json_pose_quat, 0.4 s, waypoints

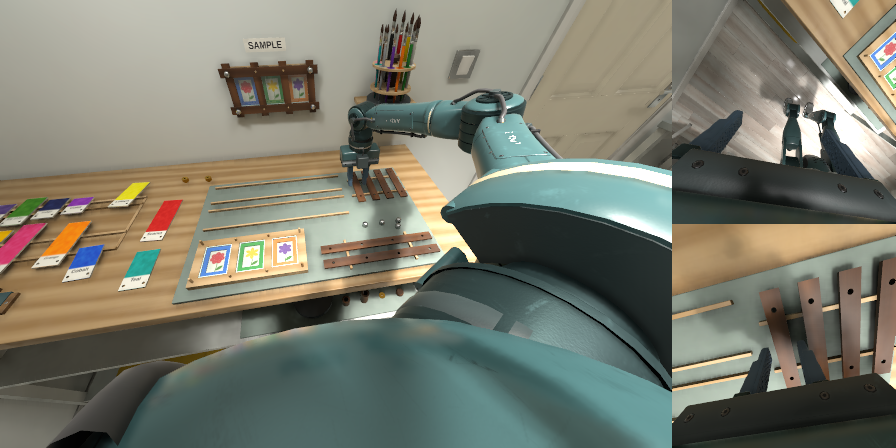R 505 -490 900, 0 0 -100, -50 -86 0, 36. L 332 252 1129, 0 0 -100, 0 -100 0, 110. Base. Head -40 48. Camera 90 -50 1353, 51 -43 -74, -64 -77 0
{"right": {"position": [0.505, -0.490, 0.900], "rotation": [0.002, 0.965, -0.261, 0.001], "gripper": 0.036}, "left": {"position": [0.332, 0.252, 1.129], "rotation": [0.000, 1.000, 0.001, 0.000], "gripper": 0.110}, "base": [0.000, 0.000, 0.000], "head": [-0.698, 0.836]}

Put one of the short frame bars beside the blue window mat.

{"right": {"position": [0.506, -0.490, 0.891], "rotation": [-0.002, 0.965, -0.262, 0.001]}, "left": {"position": [0.332, 0.251, 1.129], "rotation": [0.000, 1.000, 0.001, 0.001]}, "head": [-0.695, 0.835]}
